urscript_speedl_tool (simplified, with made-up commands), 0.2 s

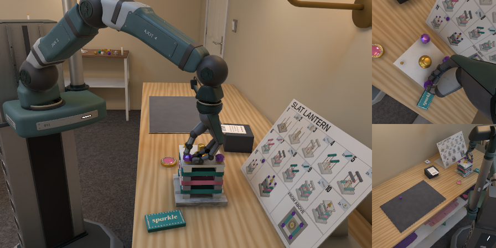R 36 387 704, -60 80 -6, 80 60 8, 12, tips 14 32 124, 21 59 126, 4 59 125. Base. Camera 545, 2 39 92, 100 -5 0

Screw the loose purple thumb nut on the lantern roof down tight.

speedl(in_tool([-0.016, 0.001, -0.001, 0.00, 1.31, 1.74]), a=5)
rq_move(255)
set_thumb([0.000, 0.000, 0.000])
set_index([0.000, 0.000, 0.000])
set_middle([0.000, 0.000, 0.000])
set_base([0.000, 0.000, 0.00])
